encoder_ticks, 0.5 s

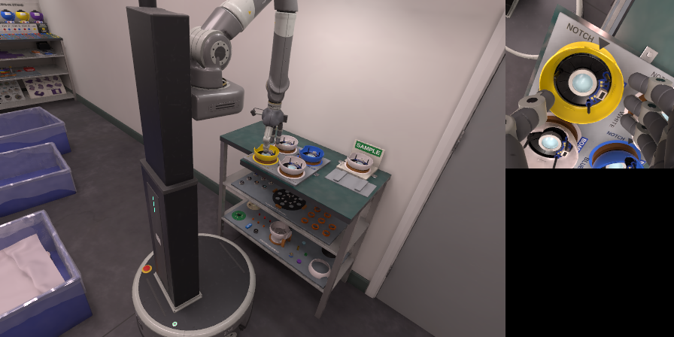R joints -6 46 -1 133 34 1 -65, 408 34 88, 0 1 -100, 81 59 0, 89, tips 0 -57 176, 30 56 178, 0 55 178, -30 55 178. Torso joints 929. Base. Camera -406 -824 674, 55 65 -53, 79 -60 9
1980,2567,2042,3566,2437,2064,1303,89,0,-57,176,30,56,178,0,55,178,-30,55,178,929,0,0,2048

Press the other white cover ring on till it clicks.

1806,2625,1864,3359,2435,2304,1262,89,0,-58,176,30,55,178,0,55,178,-30,56,178,930,0,0,2048
